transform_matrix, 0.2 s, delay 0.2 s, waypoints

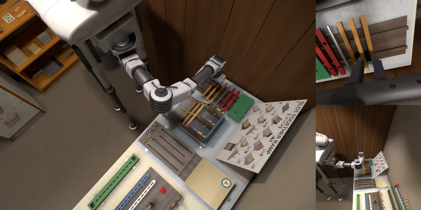R 594 304 70, -1 11 -99, -99 -11 0, 20. Base. Camera 871 -258 1106, -35 20 -91, 67 74 -9
matrix: 0.105 -0.994 -0.011 0.594 -0.988 -0.105 0.115 0.304 -0.115 -0.002 -0.993 0.070; gripper: 0.020
base: 0.000 0.000 0.000

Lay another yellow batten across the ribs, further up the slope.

matrix: 0.103 -0.995 -0.011 0.584 -0.988 -0.104 0.113 0.336 -0.114 -0.001 -0.993 0.050
